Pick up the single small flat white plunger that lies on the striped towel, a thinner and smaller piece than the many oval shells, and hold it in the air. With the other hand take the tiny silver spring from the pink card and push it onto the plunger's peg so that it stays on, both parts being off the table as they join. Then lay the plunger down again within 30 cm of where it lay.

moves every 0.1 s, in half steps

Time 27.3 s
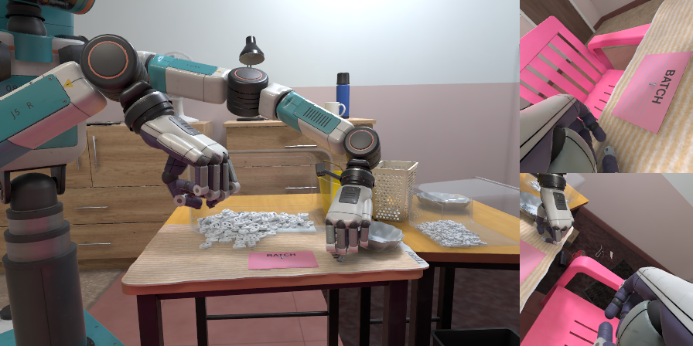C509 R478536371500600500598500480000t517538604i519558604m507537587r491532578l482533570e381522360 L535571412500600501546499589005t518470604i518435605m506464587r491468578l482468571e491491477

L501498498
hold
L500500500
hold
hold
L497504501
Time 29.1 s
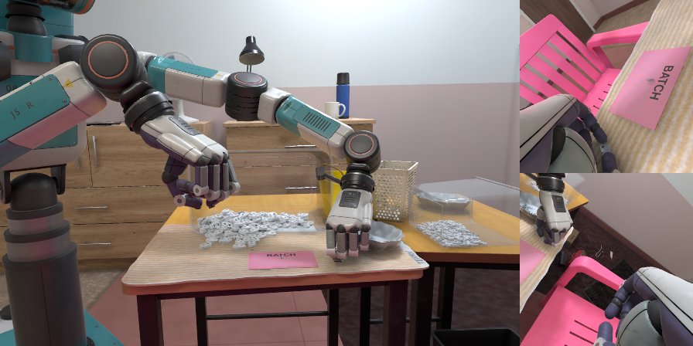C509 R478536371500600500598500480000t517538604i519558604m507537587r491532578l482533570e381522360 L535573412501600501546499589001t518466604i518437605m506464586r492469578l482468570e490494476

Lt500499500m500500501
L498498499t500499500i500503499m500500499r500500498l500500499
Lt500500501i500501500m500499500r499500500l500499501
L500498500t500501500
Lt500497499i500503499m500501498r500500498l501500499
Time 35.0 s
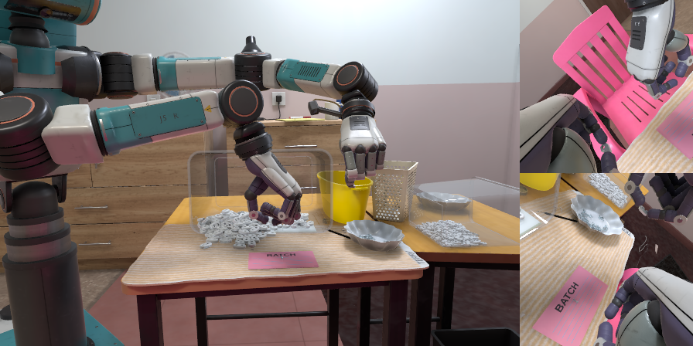C509 R501554405471596502596529494000t517538604i519558604m507537587r491532578l482533570e414510379 L540539416500600500514500599000t518466604i519439604m507467577r492470569l483469561e495478499

Re510528483 Le506522512
Re510528483 L498496499e506524512
Re511526486 Lt501497498r499500499e506524510
R499500502e511526487 L500498500e505522507
Re510522489 L500500500e504520506
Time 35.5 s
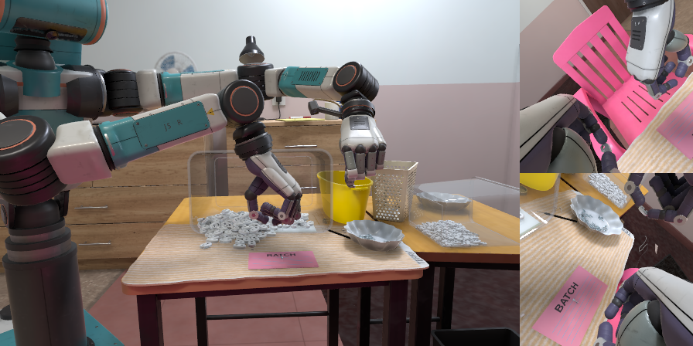C509 R501554405471596502596529494000t517538604i519558604m507537587r491532578l482533570e417518375 L540539416500600500514500599000t518466604i519439605m507467577r492470569l483469561e497484502

R498500499e508518493 Le504518506
Re505512494 L498500499e503512504
Le503508499
R499500502
hold
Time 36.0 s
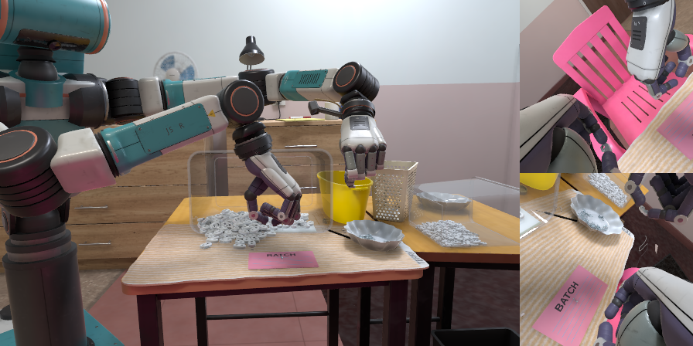C509 R501554405471596502596529494000t517538604i519558604m507537587r491532578l482533570e418521373 L540539416500600500515500599000t519466604i519439605m507467577r492470569l483469561e497487502

hold
hold
R504508506
R508518515e505494507
R517532526e512486512
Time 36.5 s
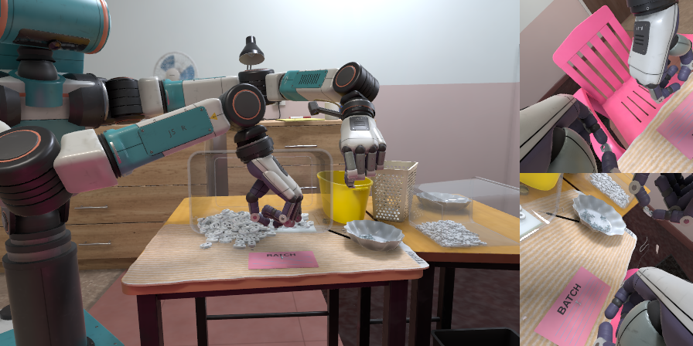C509 R502556407471596502595529494000t517538604i519558604m507537587r491532578l482533570e419520375 L540539416500600500514500599000t519466604i519439605m507467577r492470569l483469561e497487502

R522544533e517484519
R522550533e516488523
R517544526e512492521
R510530516e507494512
R505520507e503496504
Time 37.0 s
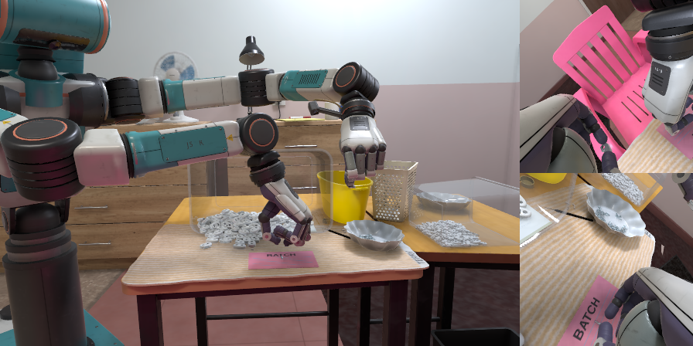C509 R507567414471596502595529494000t517538604i519558604m507537587r491532578l482533570e422517380 L540539416500600500514500599000t519466604i519439605m507467577r492470569l483469561e497487502

hold
R499500502
hold
hold
R498506499
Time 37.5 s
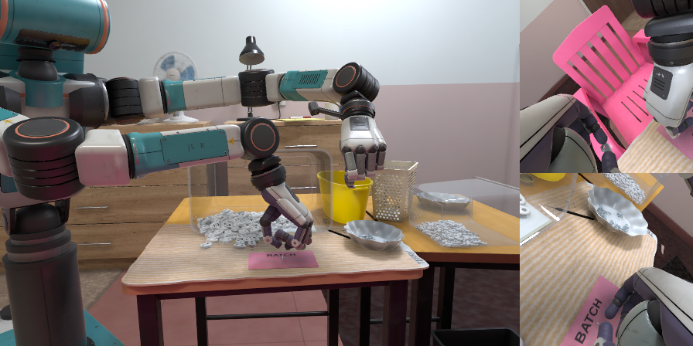C509 R507569414471596502596529494000t517538604i519558604m507537587r491532578l482533570e422517380 L540539416500600500514500599000t519466604i519439605m507467577r492470569l483469561e497487502

R498514499e499498497
R498516499e501494498
R501512498e501494498
R500510500e501494498
R498508499e501494498
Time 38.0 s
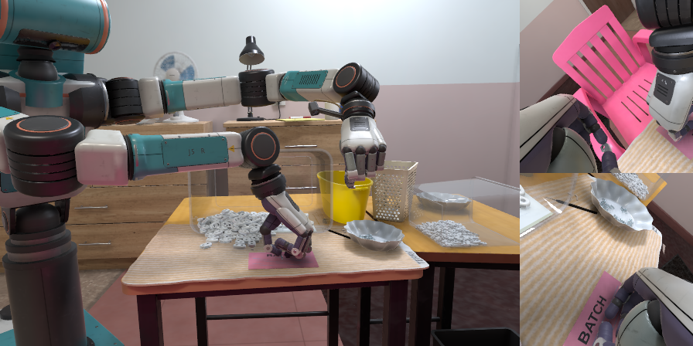C509 R507573414471596502595529494000t517538604i519558604m507537587r491532578l482533570e422516380 L540539416500600500514500599000t519466604i519439605m507467577r492470569l483469561e497487502

Re501496498
hold
hold
hold
hold
hold
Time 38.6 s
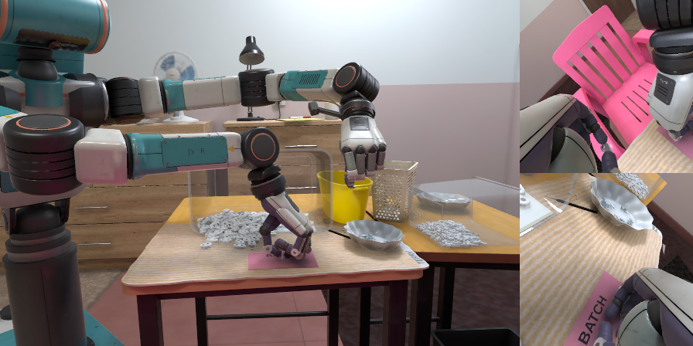C509 R507573414471596502596529494000t517538604i519558604m507537587r491532578l482533570e422515379 L540539416500600500514500599000t519466604i519439605m507467577r492470569l483469561e497487502

hold
hold
hold
hold
hold
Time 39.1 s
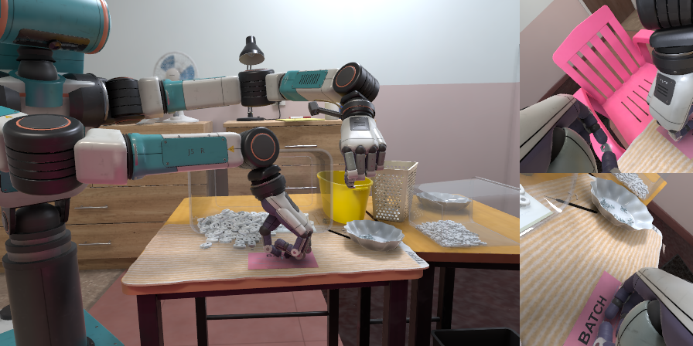C509 R507573414471596502596529494000t517538604i519558604m507537587r491532578l482533570e422515379 L540539416500600500514500599000t519466604i519439605m507467577r492470569l483469561e497487502

hold
R499502502
R499504502
R500504500i499501501
hold
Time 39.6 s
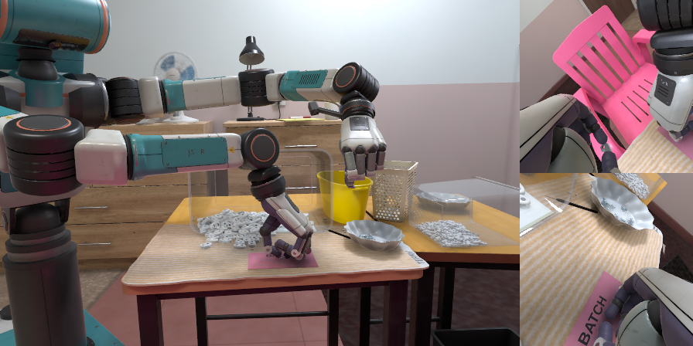C509 R507573414471596502596529494000t517538604i519557603m507536587r491532578l482533570e422516379 L540539416500600500514500599000t519466604i519439605m507467577r492470569l483469561e497487502

hold
Rt500501500i500500501
Rt500504500i500497500
Ri500496500
Rt500504500
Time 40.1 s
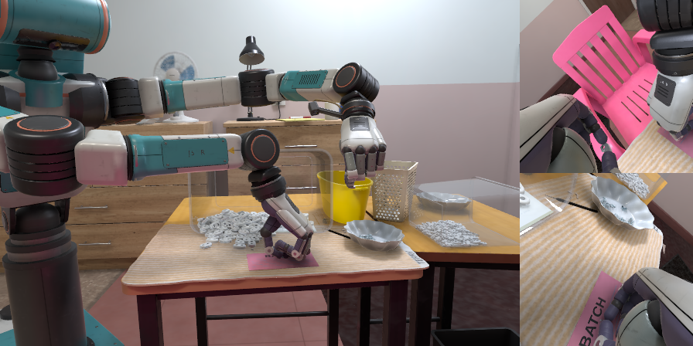C509 R507574414471596502596529494000t517541604i520554602m507536586r491532578l482533570e422516379 L540539416500600500514500599000t519466604i519439605m507467577r492470569l483469561e497487502

Ri500499500
R499496502t500499499i500499499
R499494502t501501497i501496497m500498497r500499496l501499497
R500490500m500498496l502499496
R500486500t501503498m500498496r500499496
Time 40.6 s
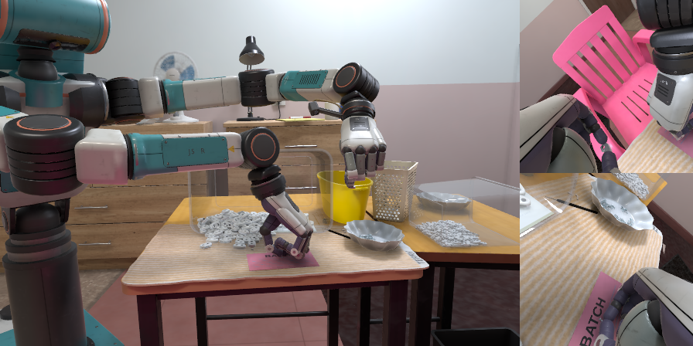C509 R507572414471596502595529494000t518541603i520552601m507535584r491531576l482532568e422515379 L540539416500600500514500599000t519466604i519439605m507467577r492470569l483469561e497487502

Rm500498496r500499496l502499496
Rm500498496r500499496l501499496
Rm500499496r500499496l501499496
Rm500499496r500499496l501500497
Rm500499496r500499496l501500497
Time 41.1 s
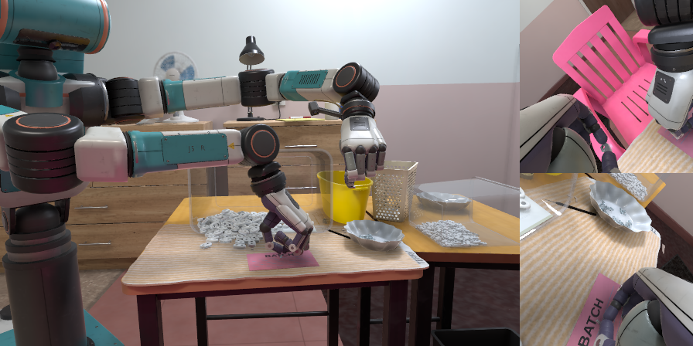C509 R507571414471596502596529494000t518541603i520552601m507533578r492530571l483530562e423515379 L540539416500600500514500599000t519466604i519439605m507467577r492470569l483469561e497487502

Rt500502499i500498499m500499496r500499496
Ri500499500m500500498r500500497l500501500
Rm500501500r500501499l500501502
Rt500501499m500501502l500501503
Rr500500501l500500503
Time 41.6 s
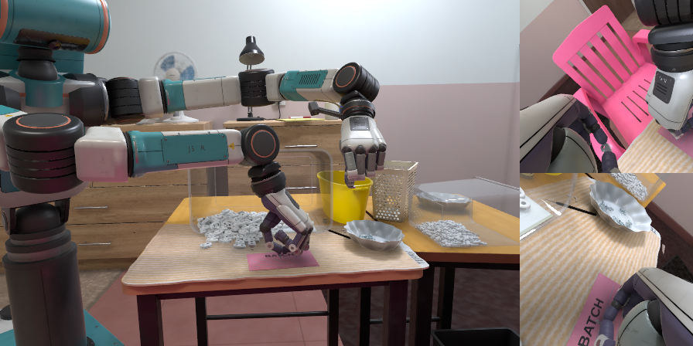C509 R507571414471596502596529494000t517540603i520552602m507533576r492530569l483531561e423515379 L540539416500600500514500599000t519466604i519439605m507467577r492470569l483469561e497487502

Rm500501502
Rl500500502
hold
Rm500500501r500500499
R499498502500504500500i500499499l501500502
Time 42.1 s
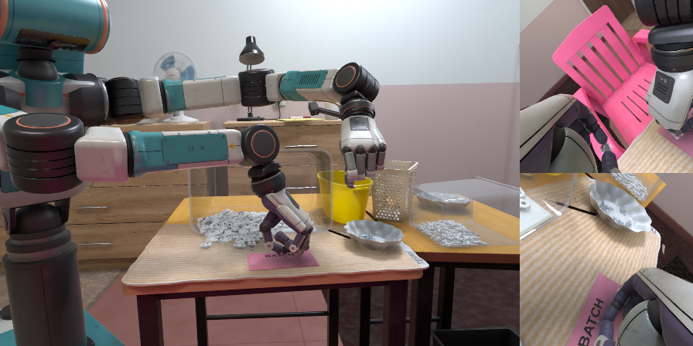C509 R507571414471596502596529494000t517540603i520552602m507534578r492529570l482531562e423515379 L540539416500600500514500599000t519466604i519439605m507467577r492470569l483469561e497487502

R498498508500518500500t500501500i500501500m500501503r500501502 Lt499497498
R497498512500524500500t500499500i499505501m500501505r500501503l500500502
R497500507500516500500t500498501i499506502m499501506r499501503l500500502
R498500504m499501505r499501503l500500502
R499502502r500501503l500501502
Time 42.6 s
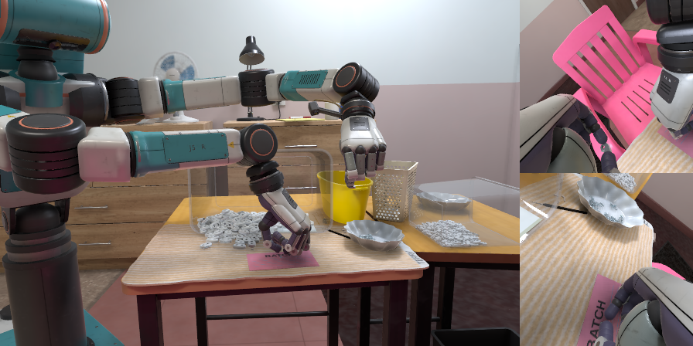C509 R507572416472596506594529482000t517539604i519557603m506535584r491531574l482531565e423515380 L540539416500600500514500599000t518466604i519439605m507467577r492470569l483469561e497487502

R499504502m500501503r500501503l500501502
R500504500m500501502l500501502
R500504500r500500502l500501505
Rl500501504
Rl500501502
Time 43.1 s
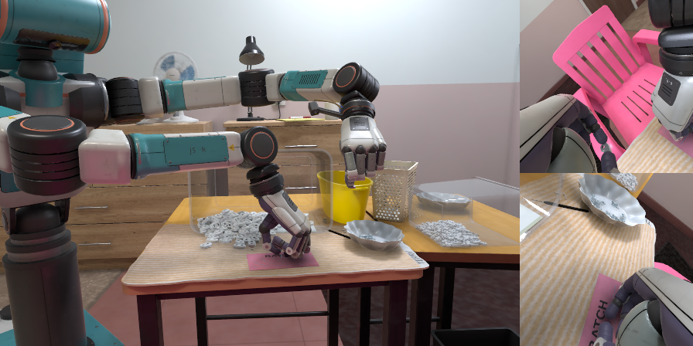C509 R507573416472596506594529482000t517538604i519558604m506536587r491531578l482532570e423516380 L540539416500600500514500599000t518466604i519439605m507467577r492470569l483469561e497487502

Rl500500501
Rl500500501
hold
R500504500
R500506500
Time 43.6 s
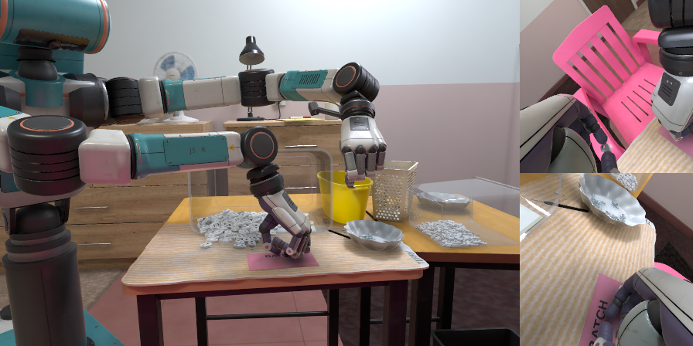C509 R507573416472596506594529482000t517538604i519557603m506536587r492531579l482532570e423516381 L540539416500600500514500599000t518466604i519439605m507467577r492470569l483469561e497487502

hold
hold
Rt500502500i500499501
Rt500504500i500497501
Ri500497500
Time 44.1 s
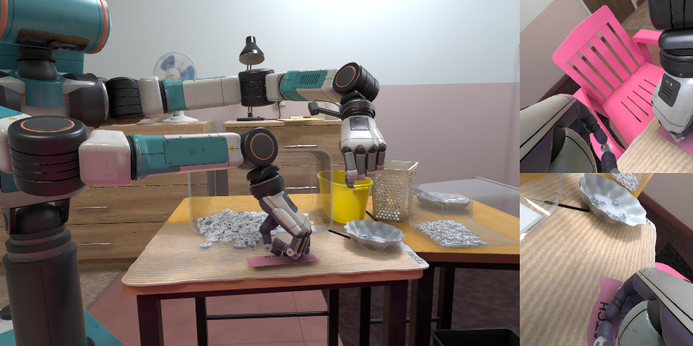C509 R507573416472596506594529482000t517539604i520555602m506536587r492531579l482532570e423516381 L540539416500600500514500599000t518466604i519439605m507467577r492470569l483469561e497487502

Rt500503500
Rt500502500
Rt500498500
Rt501500498i501497498m500499498r500499497l501500499
Rt501501498i501496498m500498496r500499496l501499496
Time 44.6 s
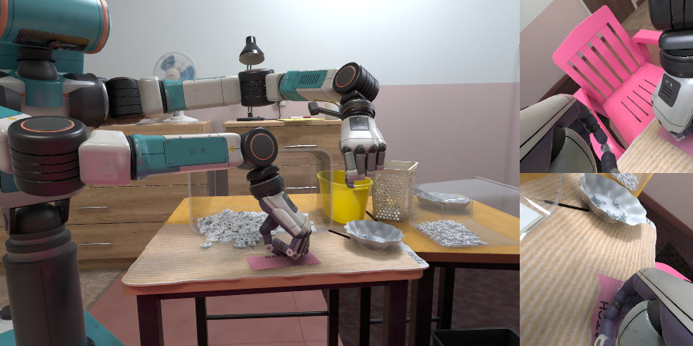C509 R507574416472596506594529482000t517541603i520553602m506536586r492531578l482532570e423516381 L540539416500600500514500599000t518466604i519439605m507467577r492470569l483469561e497487502

Rm500498496
Rm500498496r500499496l501499496
Rt500502500i500499500m501498496r500499496l501499496
Rm501499496r500499496l501500497
Ri500498499m500500497r500499496
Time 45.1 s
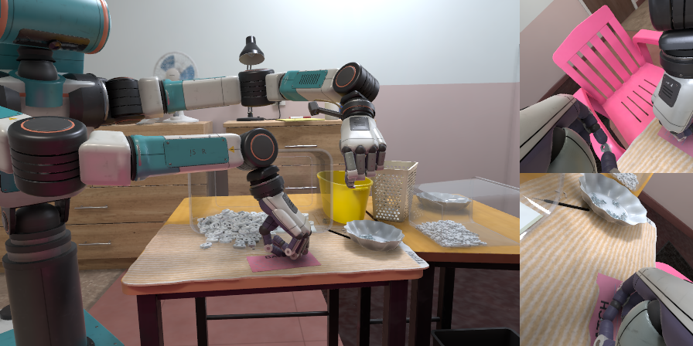C509 R507574416472596506594529482000t518540603i520552602m507533580r492530572l483531564e423516381 L540539416500600500514500599000t518466604i519439605m507467577r492470569l483469561e497487502

Rt500502499r500500497
hold
Rl500500501
hold
Rt500501500i500501500m500501503r500501502l500500502
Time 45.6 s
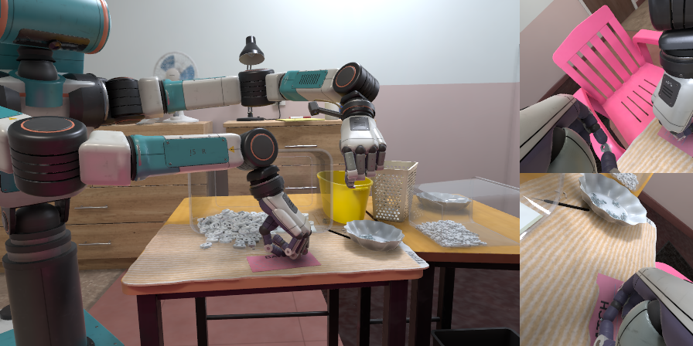C509 R507574416472596506594529482000t518540603i520552602m506533578r492530571l483531563e423516381 L540539416500600500514500599000t518466604i519439605m507467577r492470569l483469561e497487502

Rt500499501i500502501m500502504r500501503l499501504
Rt500496501i499505502m500503505l499501504
Rt500495502i499505502m500501503r499501503l500501504
Rt500496500m500501503
Rt500499499r500500502
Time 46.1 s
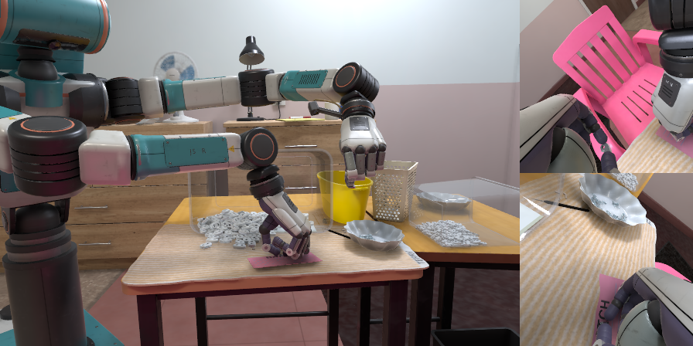C509 R507573416472596506594529482000t517536605i520555602m507536584r491531576l482532568e423516381 L540539416500600500514500599000t518466604i519439605m507467577r492470569l483469561e497487502

Rt500501499i499504501l500500502
R498496499t500502500i499504502m500500501r500500501
R499494502500504500500t500502500i499504502
R502496505500510500500i499503502
R501498507500510500500
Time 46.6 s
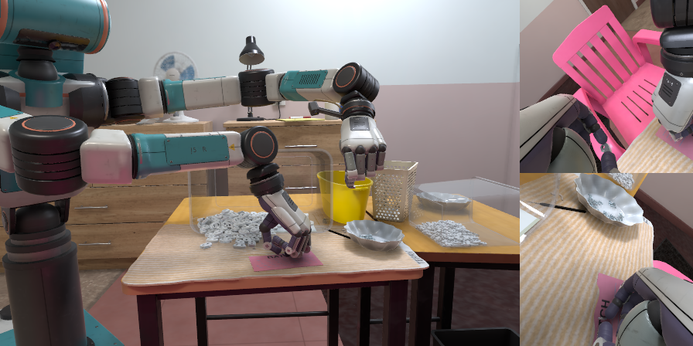C509 R507573417472596508593529478000t518538604i519559604m507536586r491531577l482532569e423516381 L540539416500600500514500599000t518466604i519439605m507467577r492470569l483469561e497487502

hold
hold
hold
hold
hold
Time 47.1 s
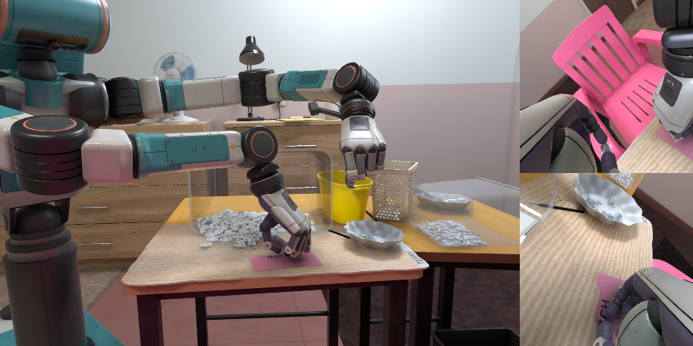C509 R507573417472596508593529477000t518538604i519559604m507536586r491531577l482532569e423516381 L540539416500600500514500599000t518466604i519439605m507467577r492470569l483469561e497487502

hold
Ri500500501
Ri500500501
Ri500499500
Ri500500499
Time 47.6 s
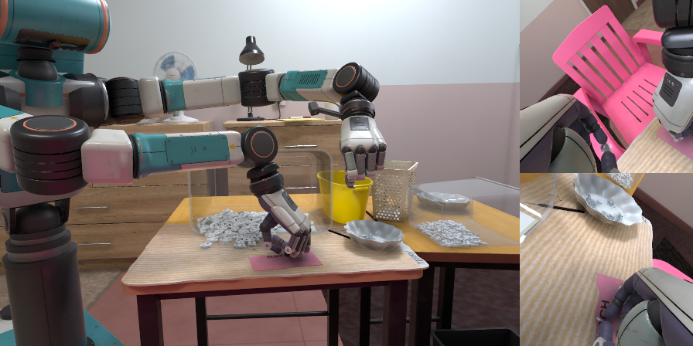C509 R507573417472596508593529477000t518538604i519558604m507536585r491531577l482532569e423516381 L540539416500600500514500599000t518466604i519439605m507467577r492470569l483469561e497487502

hold
Ri500501500
hold
Ri500500501
hold
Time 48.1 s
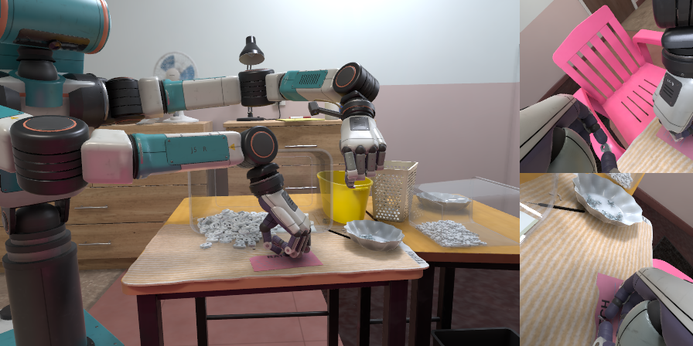C509 R507573417472596508593529477000t518538604i519558604m507536585r491531577l482532569e423516381 L540539416500600500514500599000t518466604i519439605m507467577r492470569l483469561e497487502

hold
hold
R499498502
Ri500500499
hold
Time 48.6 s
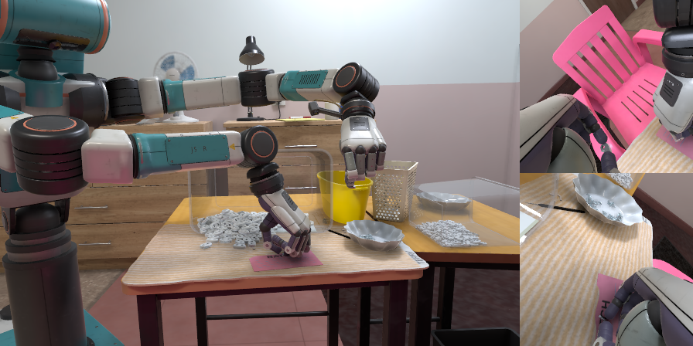C509 R507573417472596508593529477000t518538604i519558604m507536585r491531577l482532569e423516381 L540539416500600500514500599000t518466604i519439605m507467577r492470569l483469561e497487502

hold
Rm500500501l501501501
Ri500500501r500500501
hold
Rm500501501l500500501
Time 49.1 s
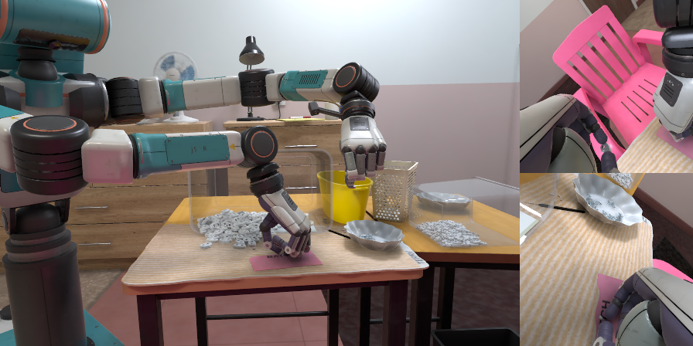C509 R507573417472596508593529477000t518538604i519558604m507536586r491531578l482532570e423516381 L540539416500600500514500599000t518466604i519439605m507467577r492470569l483469561e497487502

Rt500501500i500498499l500500501
R500498500500506500500t500504500i501495498
R501498503500510500500
R502498505500514500500
R502498505500518500500
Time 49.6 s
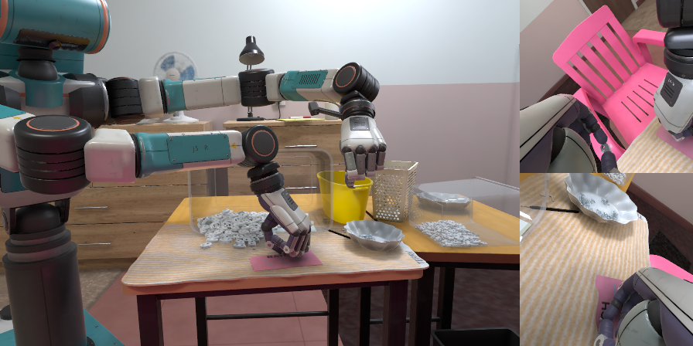C509 R507573418473596510590529469000t517541604i520554603m507537587r491531578l482532570e424516383 L540539416500600500514500599000t518466604i519439605m507467577r492470569l483469561e497487502

R503498504500516500500
R501498503500512500500t500502500
hold
R499498502500502500500t500500498i500498499m500499498r500500498l501500499
Rm500498496r500499496l501500497
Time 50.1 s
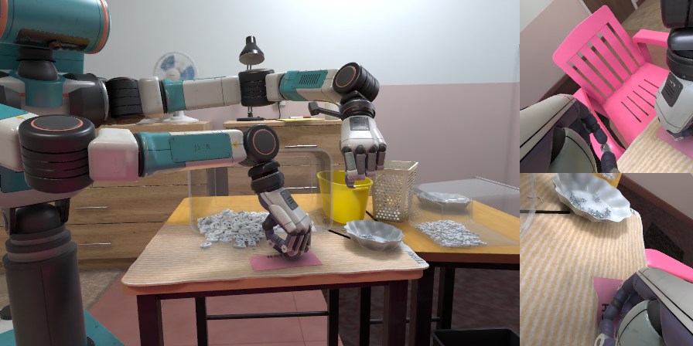C509 R508572418473596513588529462000t517541604i520554603m507536586r491531578l482532570e424516384 L540539416500600500514500599000t518466604i519439605m507467577r492470569l483469561e497487502

Rm500498496l501499496
Ri500498499m500498496r500499496l501499496
Rm500499496r500499496
Rm500499497l501500498
Ri500499500m500500499l501500500
Rt501500500i500502500m500501503r500500502l500501502
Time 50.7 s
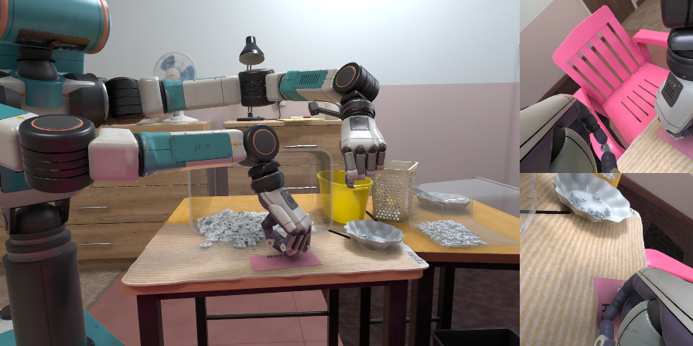C509 R508572418473596512588529462000t517540603i520553602m507534581r492530573l483531564e424516384 L540539416500600500514500599000t518466604i519439605m507467577r492470569l483469561e497487502

Rt500498501i499504501m500501505r500501503l500500504
Ri499504501r500501503l500500504
Rm499501503r500501503l500500504
Rm499501502
Rl500501502
Rm500501501
Rl500501501
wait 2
R500502500
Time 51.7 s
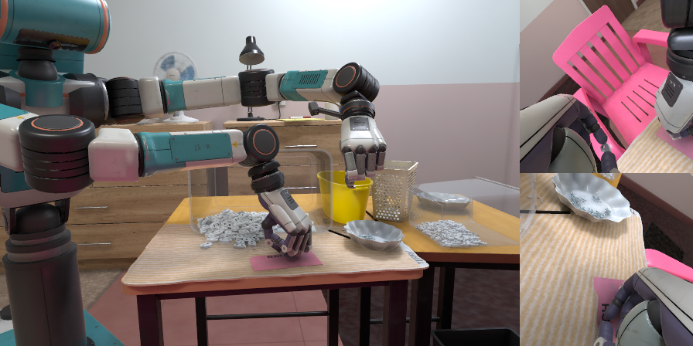C509 R508572418473596512588529462000t517538604i519557603m506536587r492531578l482532570e424516384 L540539416500600500514500599000t518466604i519439605m507467577r492470569l483469561e497487502

R500504500
R500504500
R500504500
hold
hold
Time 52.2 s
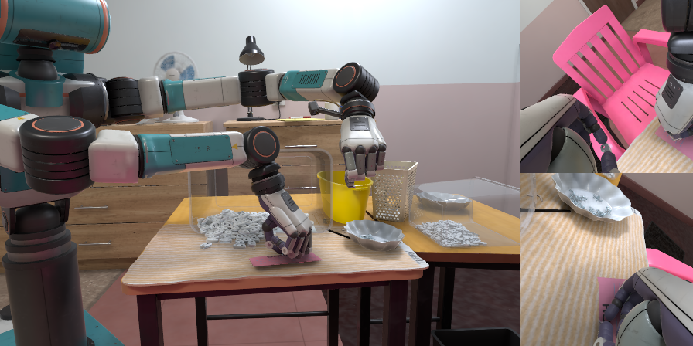C509 R508573418474596512588529462000t517538604i519556603m506536587r492531578l482532570e424516385 L540539416500600500514500599000t518466604i519439605m507467577r492470569l483469561e497487502

Rt500502500i500499501
Rt500505500i500497500
Rt500504500
Rt500503500i500498500
hold
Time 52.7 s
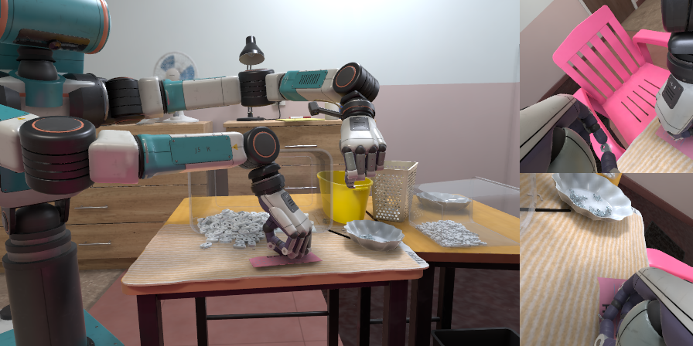C509 R508573418474596512588529462000t517542604i520554603m506536587r492531578l482532570e424516385 L540539416500600500514500599000t518466604i519439605m507467577r492470569l483469561e497487502

hold
R500496500
R500494500t501499499i501498499
R500492500t501502497i501496497m500499496r500499496l501500498
R500492500i501496497m500498496l502499496
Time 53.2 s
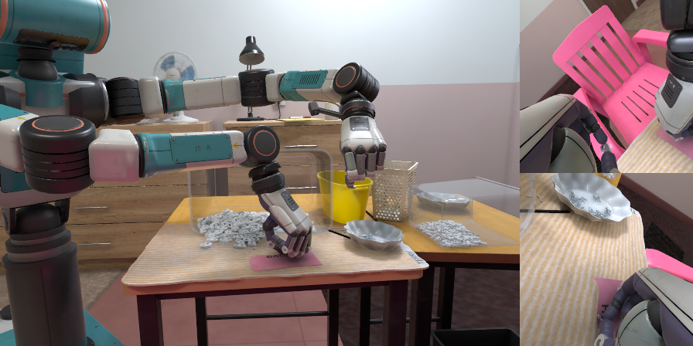C509 R508573418473596512588529462000t518541604i520553602m506536586r492531578l482532570e424516384 L540539416500600500514500599000t518466604i519439605m507467577r492470569l483469561e497487502

Rm500498496r500499496e501490498
Rm500498496r500499496l501499496
Rm500498496r500499496l501499496
Rm500499496r500499496
Rt500501499i500499499m501499496r500499496l501500498
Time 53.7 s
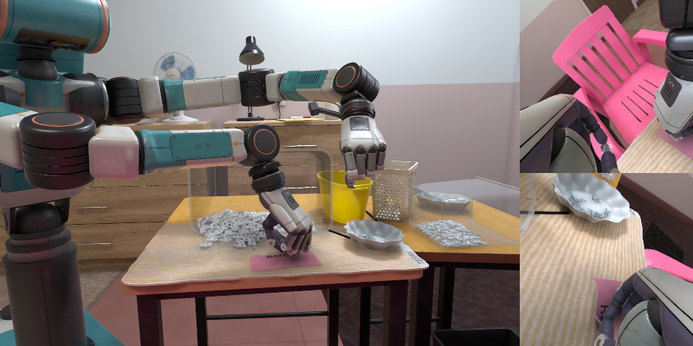C509 R508572418473596513588529462000t518541603i520552602m506533579r492529572l483530563e425515384 L540539416500600500514500599000t518466604i519439605m507467577r492470569l483469561e497487502

R499498502500504500500i500499500
R500496504500514500500t500500499i499501501m500501502r500500501l500501502
R498496508500522500500t500498500i499504501m499502507r499502505l500501505
R499498511500526500500t500498501i499505502r499502506
R500500509500522500500t500498501m500503507r499502505l500500503
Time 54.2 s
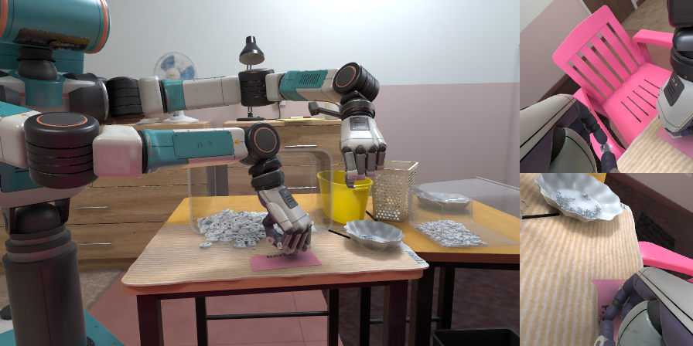C509 R508572420476596517581529449000t517539603i519556603m506534583r492530575l483531566e425515387 L540539416500600500514500599000t518466604i519439605m507467577r492470569l483469561e497487502

R500500504498512499500m500501503l500500502
Ri500501500m500501502l500501503
R499502502500500500500r500500501l499502504
R500506500l500501502
Rl500501502
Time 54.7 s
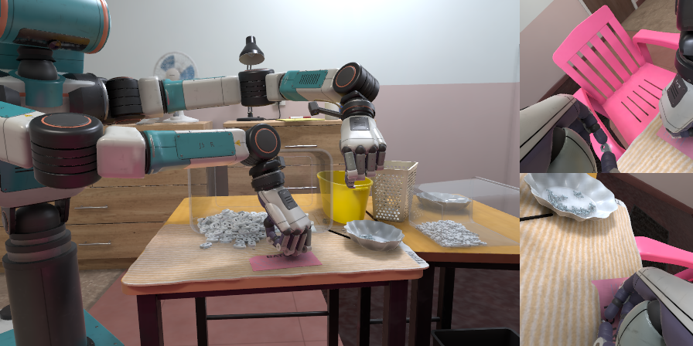C509 R508573420477596517578529445000t517538604i519558604m506536586r491531578l482532569e426515388 L540539416500600500514500599000t518466604i519439605m507467577r492470569l483469561e497487502

hold
R501500498
R504500497
R506500496
R507498495
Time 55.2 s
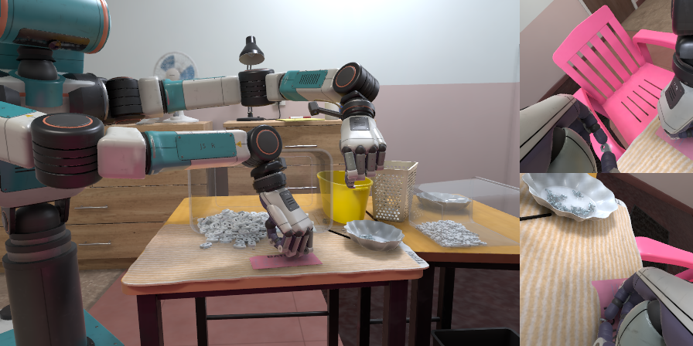C509 R509573420477596517578529445000t517538604i519557603m506536586r491531579l482532570e426515389 L540539416500600500514500599000t518466604i519439605m507467577r492470569l483469561e497487502

R507498495
R505500494
R504500495
R506498496
R506498496i499501501
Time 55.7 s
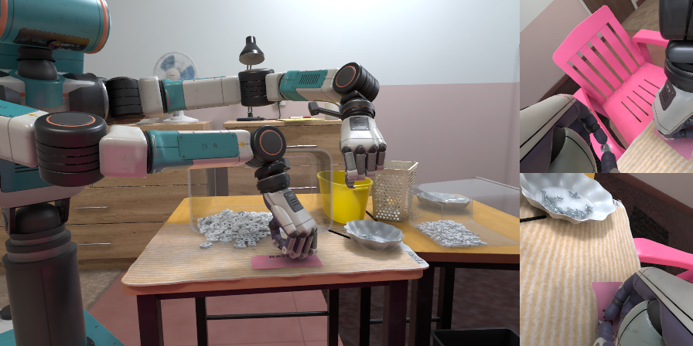C509 R511573418476596517578529445000t517538604i519557603m506536586r491531579l482532570e426515390 L540539416500600500514500599000t518466604i519439605m507467577r492470569l483469561e497487502

R504498497
R503498499i499502501
R503500499
hold
hold
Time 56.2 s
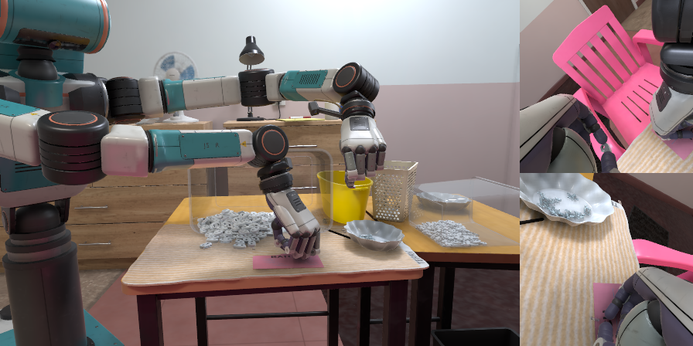C509 R512573418477596517578529445000t517538604i519558604m506536586r491531579l482532570e427514391 L540539416500600500514500599000t518466604i519439605m507467577r492470569l483469561e497487502

hold
hold
R498500499
hold
hold
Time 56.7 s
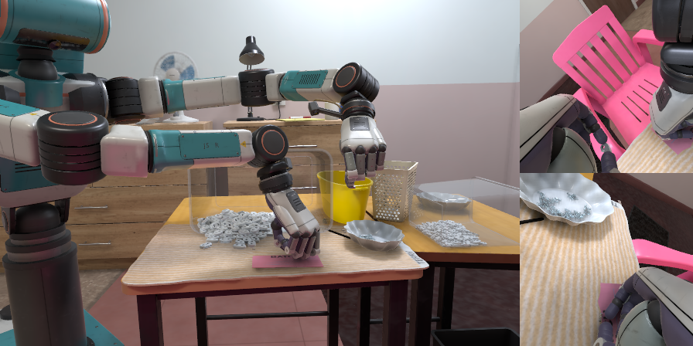C509 R512573418477596517578529445000t517538604i519558604m506536586r491531579l482532570e427514391 L540539416500600500514500599000t518466604i519439605m507467577r492470569l483469561e497487502

hold
hold
R500498500
hold
R500496500
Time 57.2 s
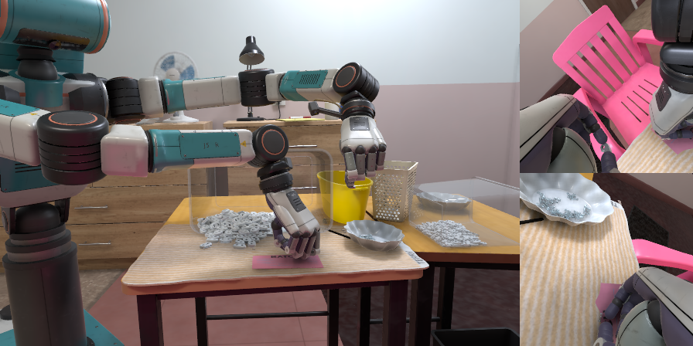C509 R512573418477596517578529445000t517538604i519558604m506536586r491531579l482532570e427514391 L540539416500600500514500599000t518466604i519439605m507467577r492470569l483469561e497487502

hold
R499496502
R499494502i500499500
R500492500
R498492499
